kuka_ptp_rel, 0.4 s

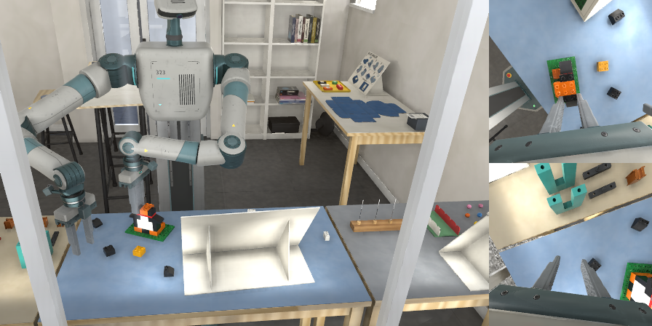R joints 63 48 -77 96 -108 84 -13, 604 -318 86, 0 1 -100, -86 51 1, 52. L joints 64 -4 -88 99 64 -97 164, 425 -157 105, 0 0 -100, 90 -45 0, 31. Torso joints 810. Base. Camera 1714 17 934, -88 15 -45, 15 99 3

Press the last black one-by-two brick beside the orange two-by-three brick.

R: PTP_REL {A1 0.04, A2 -0.05, A3 0.01, A4 -0.02, A5 0.04, A6 0.06, A7 0.02}
L: PTP_REL {A1 0.38, A2 -0.01, A3 0.54, A4 0.51, A5 0.47, A6 -0.70, A7 0.52}
L: GRIP(0.0)
